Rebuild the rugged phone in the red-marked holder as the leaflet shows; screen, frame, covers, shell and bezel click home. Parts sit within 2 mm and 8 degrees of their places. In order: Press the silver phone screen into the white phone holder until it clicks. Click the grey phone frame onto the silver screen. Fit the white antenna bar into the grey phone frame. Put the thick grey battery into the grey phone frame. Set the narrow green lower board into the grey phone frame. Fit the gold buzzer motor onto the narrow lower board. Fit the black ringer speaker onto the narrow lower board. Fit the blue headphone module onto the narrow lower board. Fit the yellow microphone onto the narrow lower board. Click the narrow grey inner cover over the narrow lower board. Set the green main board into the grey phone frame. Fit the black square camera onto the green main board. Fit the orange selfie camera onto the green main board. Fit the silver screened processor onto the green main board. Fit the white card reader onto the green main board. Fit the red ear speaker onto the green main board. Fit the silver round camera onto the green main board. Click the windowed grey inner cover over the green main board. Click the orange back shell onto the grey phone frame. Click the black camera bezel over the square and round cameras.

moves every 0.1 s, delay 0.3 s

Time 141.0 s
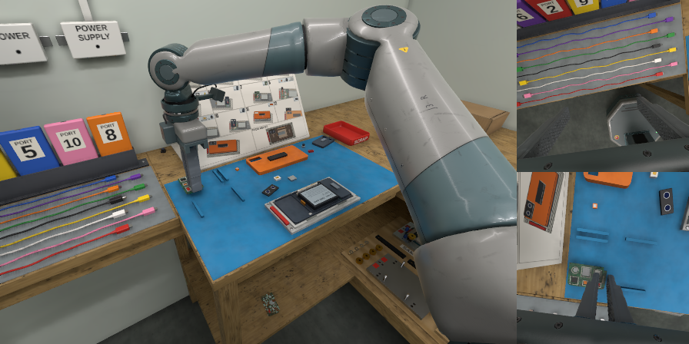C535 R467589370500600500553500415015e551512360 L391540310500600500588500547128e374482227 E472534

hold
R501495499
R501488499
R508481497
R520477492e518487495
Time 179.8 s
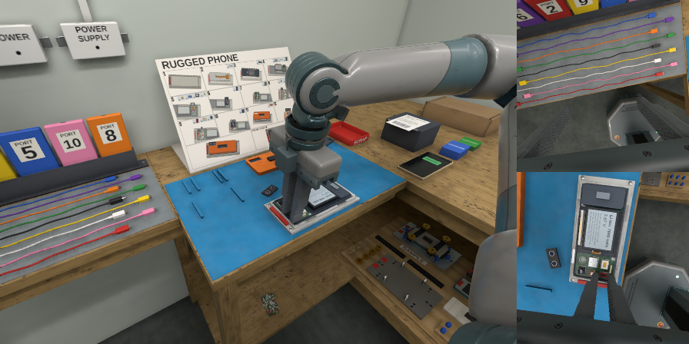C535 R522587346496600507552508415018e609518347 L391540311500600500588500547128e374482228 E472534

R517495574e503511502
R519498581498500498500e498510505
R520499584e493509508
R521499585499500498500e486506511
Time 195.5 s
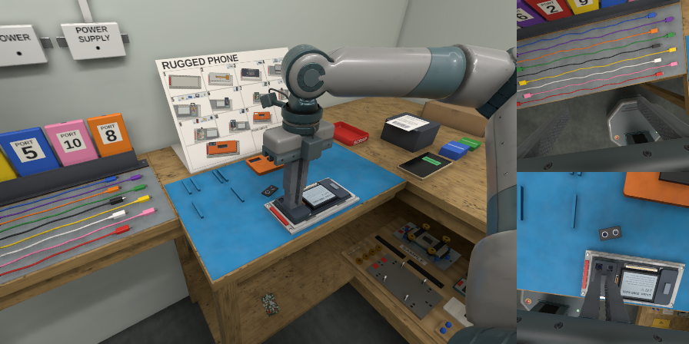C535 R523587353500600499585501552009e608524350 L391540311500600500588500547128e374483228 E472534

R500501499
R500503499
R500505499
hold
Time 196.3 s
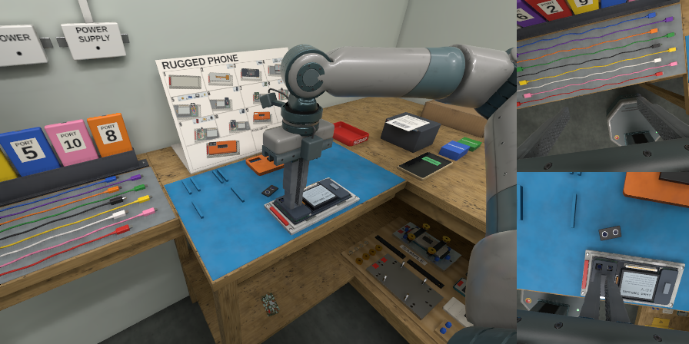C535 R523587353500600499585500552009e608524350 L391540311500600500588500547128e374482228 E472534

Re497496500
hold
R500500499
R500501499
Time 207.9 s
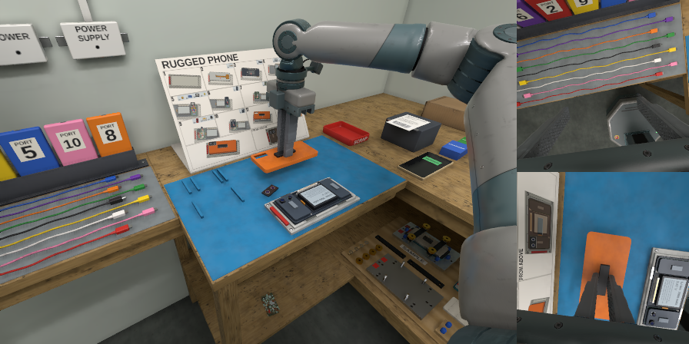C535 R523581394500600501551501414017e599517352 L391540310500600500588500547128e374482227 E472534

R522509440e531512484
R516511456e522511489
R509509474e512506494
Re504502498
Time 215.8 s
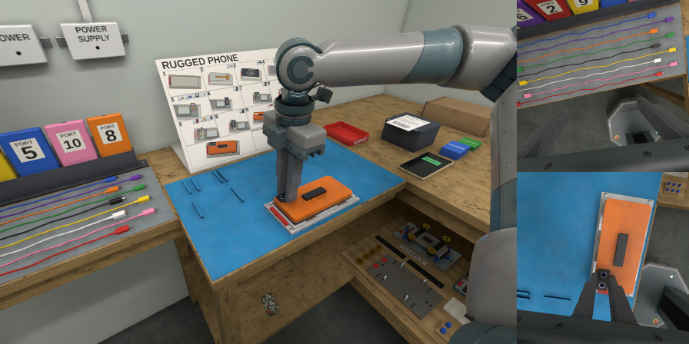C535 R520585358500600500553500415021e605516348 L391540310500600500588500547128e374482228 E472534

R500503499500501500500
hold
hold
R500503499500500500500
hold
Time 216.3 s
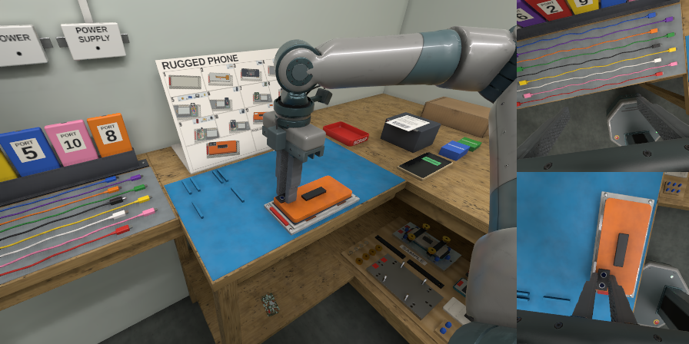C535 R520586358500600500553500415021e605516349 L391540311500600500588500547128e374483228 E472534

R500507499
R500511499
R500514499
R500516499
R500518499
R501516499
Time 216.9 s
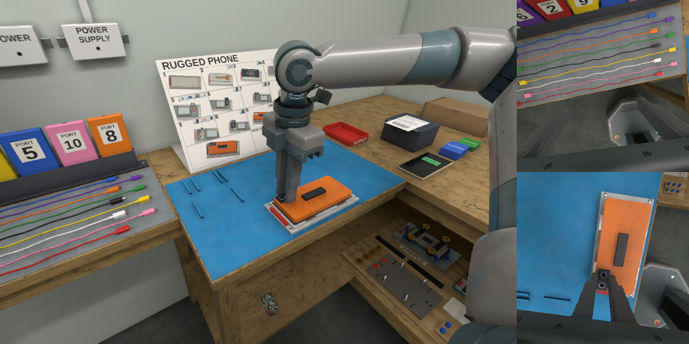C535 R520586358500600501552501415021e604516349 L391540311500600500588500547128e374483228 E472534

R500508499
R501500499
R500498499
hold
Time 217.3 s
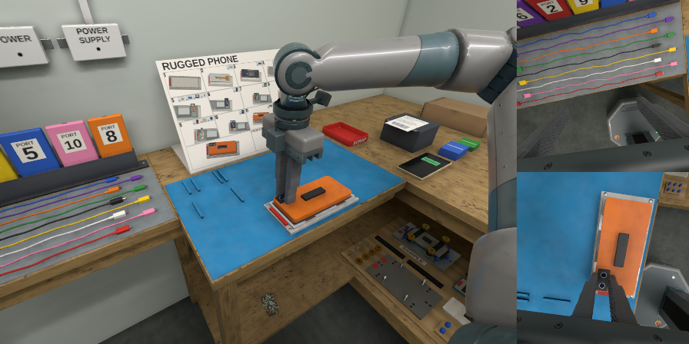C535 R520587359500600501552501415021e604517350 L391540311500600500588500547128e373483229 E472534

hold
hold
hold
hold
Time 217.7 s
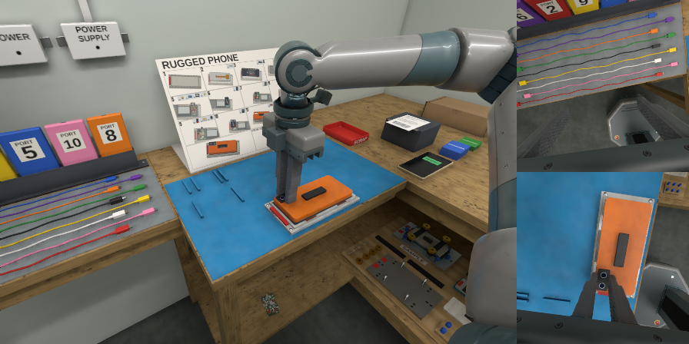C535 R520586358500600500552500415021e604517349 L391540311500600500588500547128e374482228 E472534

R500498499500500500510
R500498499500500500503
R500492498e498494498
R500481498e498489496
R503470494
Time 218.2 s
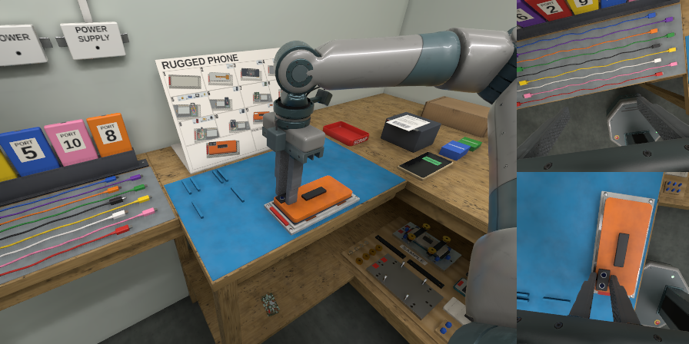C535 R520587358500600500552500415026e605517349 L391540310500600500588500547128e374482228 E472534

R507463488
R513455477500500500540
R519445467500500500540e516481480
R522441463500500500540e517479478
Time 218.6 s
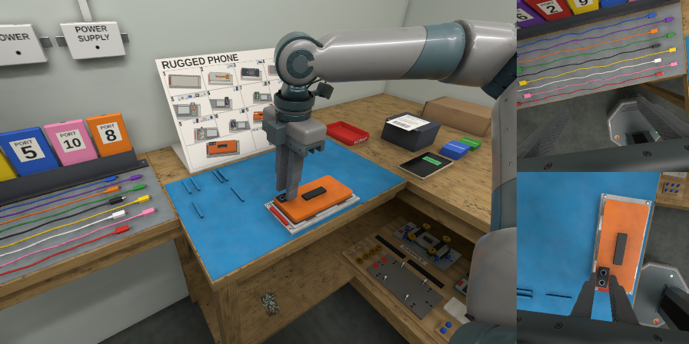C535 R520582357500600500552500415024e605514348 L391540310500600500588500547128e374482228 E472534

R521444464500500500540e514480479
R516458472499500499540e510486485
R510475483499500499529
hold
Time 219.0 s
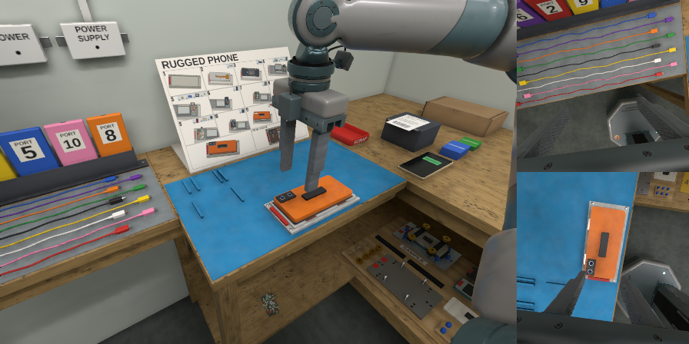C535 R525566349499600501552501415069e609509342 L391540310500600500588500547128e374482228 E472534

hold
hold
hold
hold
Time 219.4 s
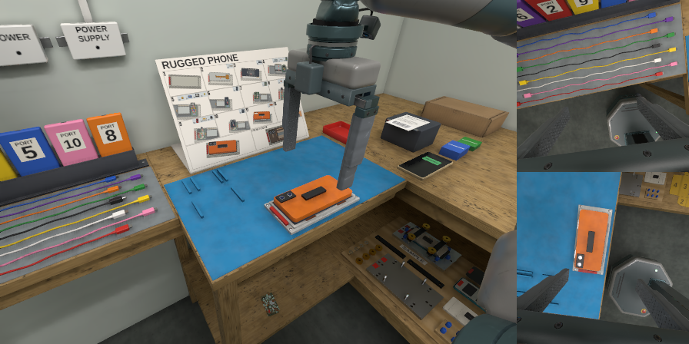C535 R529556343500600500552500415128e612505338 L391540311500600500588500547128e374482228 E472534

hold
hold
hold
R500500499
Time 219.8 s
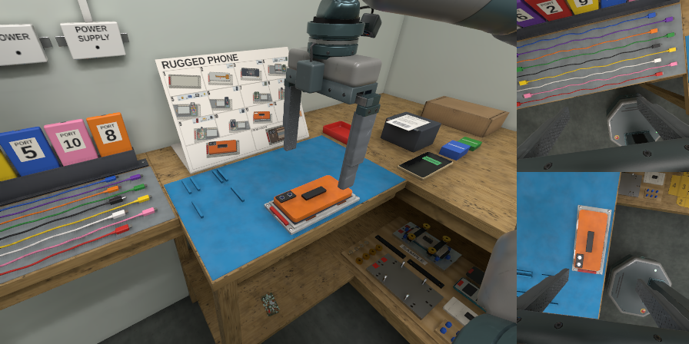C535 R529556343500600500552500415128e612505338 L391540311500600500588500547128e374482228 E472534

hold
hold
hold
hold
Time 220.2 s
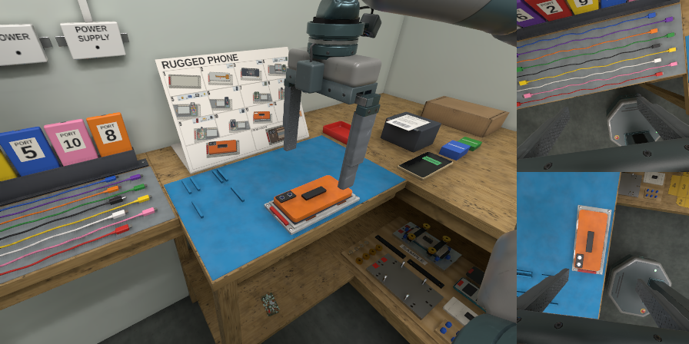C535 R529556343500600500552500415128e612505338 L391540311500600500588500547128e374482228 E472534

done
